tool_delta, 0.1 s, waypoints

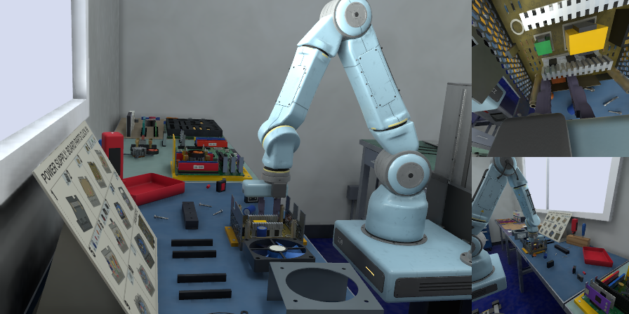R 112 376 1078, 0 100 0, -99 0 -16, 24. Base. Camera 411, 1 21 98, 100 -6 0

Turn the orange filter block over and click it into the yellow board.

R500501506500500500500 B500500500
